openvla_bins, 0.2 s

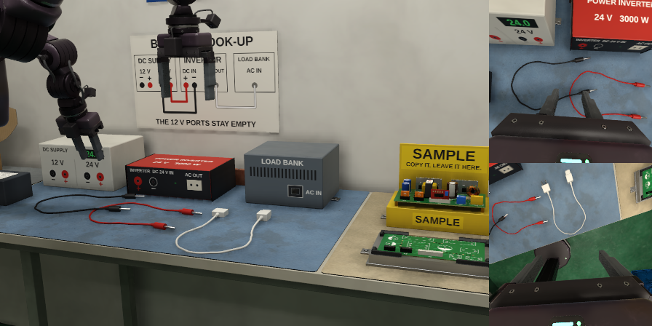R -119 -145 1198, 3 97 22, 81 11 -58, 110. L -411 -22 1557, 20 83 51, 90 5 -43, 44. Base. Camera 468, -4 -97 -23

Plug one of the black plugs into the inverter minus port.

128 128 128 128 128 128 255 132 138 127 135 178 136 103 128 128 128
